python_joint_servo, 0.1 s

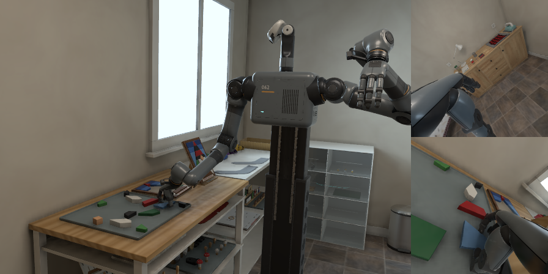R joints -13 14 -1 84 -19 -89 120, 317 -477 12, 0 0 -100, -48 -88 0, 18, tips 17 22 108, 26 69 109, 6 44 68, -13 40 60. L joints 11 73 23 129 74 -97 34, 480 371 558, 0 0 -100, -100 0 0, 96, tips 17 13 122, 29 -106 123, 6 -107 125, -18 -107 121. Torso joints 865. Base. Camera 1663 438 603, -87 -46 -15, -47 88 3
right.servo_j([-0.219, 0.242, -0.012, 1.461, -0.329, -1.551, 2.089])
right.gripper.move(0.018)
right.move_thumb(0.017, 0.022, 0.108)
right.move_index(0.026, 0.069, 0.109)
right.move_middle(0.006, 0.044, 0.068)
right.move_ring(-0.013, 0.040, 0.060)
left.servo_j([0.200, 1.274, 0.403, 2.249, 1.294, -1.701, 0.587])
left.gripper.move(0.096)
left.move_thumb(0.017, 0.013, 0.122)
left.move_index(0.029, -0.106, 0.123)
left.move_middle(0.006, -0.107, 0.125)
left.move_ring(-0.018, -0.107, 0.121)
torso.move(0.865)
base.move(0.000, 0.000, 0.000)

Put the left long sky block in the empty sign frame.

right.servo_j([-0.237, 0.240, 0.001, 1.535, -0.332, -1.600, 2.057])
right.gripper.move(0.003)
right.move_thumb(0.018, 0.025, 0.107)
right.move_index(0.026, 0.066, 0.108)
right.move_middle(0.006, 0.044, 0.067)
right.move_ring(-0.013, 0.041, 0.059)
left.servo_j([0.199, 1.273, 0.405, 2.249, 1.294, -1.701, 0.586])
